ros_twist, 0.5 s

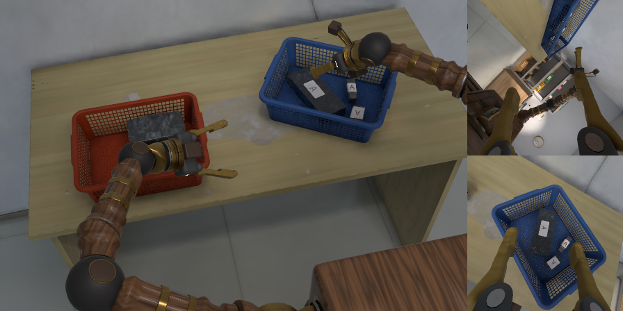R 695 -67 210, 62 17 -76, 27 -96 0, 91. L 475 248 236, 24 -88 -41, 86 0 51, 96. Camera -302 338 1239, 60 -8 -80, -19 -98 -4

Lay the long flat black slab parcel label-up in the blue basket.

finished: true
